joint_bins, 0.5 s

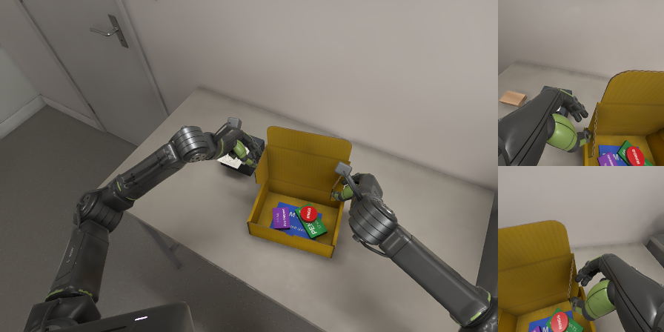R joints 87 58 -77 118 -127 71 -68, 544 -189 191, 32 53 -79, 81 -58 -6, 26, tips 15 27 124, 23 68 125, 6 69 125, -10 41 62, -21 40 56. L joints 73 29 -55 95 55 -79 85, 586 44 195, 4 -60 -80, -96 -25 14, 21, tips 14 -29 124, 24 -64 126, 6 -65 125, -10 -40 66, -22 -40 59. Torso joints 391. Base. Camera 93 -150 874, 55 24 -80, 29 -95 -9

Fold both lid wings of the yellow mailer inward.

127 134 129 123 140 113 106 76 128 128 128 128 128 128 128 128 128 128 128 129 128 128 129 128 127 123 133 109 124 143 130 128 132 127 128 128 128 128 128 127 128 128 128 128 128 128 128 128 128 128
